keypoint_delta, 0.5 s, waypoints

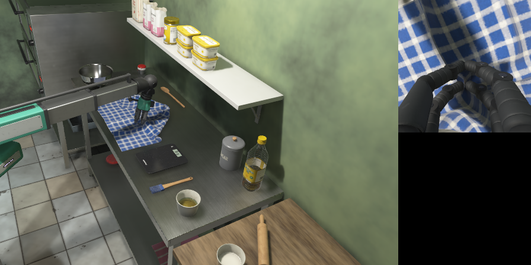R -241 990 1524, -24 97 -4, -19 0 98, 0, tips 18 -6 147, 18 7 148, -18 8 148, -18 -9 147. Camera 1039, 5 56 83, 100 -9 0

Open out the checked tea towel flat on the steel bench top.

R517498494483496511483494511t500507497i500490496m500490496r500510496
